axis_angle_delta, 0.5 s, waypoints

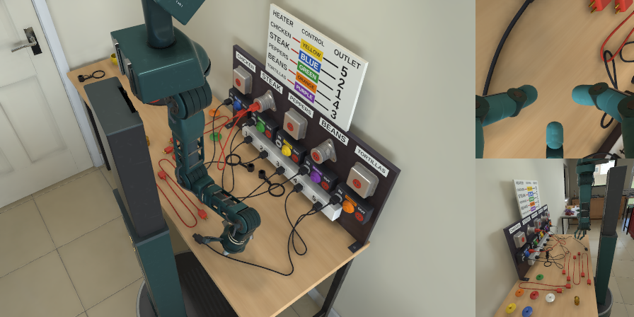R 147 -138 86, 26 53 -81, 75 41 51, 40, tips 0 -29 153, 25 14 152, -24 14 152. Base. Camera -216 -804 1308, 33 59 -73, 88 -48 1

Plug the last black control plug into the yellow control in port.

position: -9.7 3.9 -1.7; rotation: 0.47 0.56 0.68 33.4; gripper: 4.0; thumb: 0.0 0.0 0.0; index: 0.0 0.0 0.0; middle: 0.0 0.0 0.0
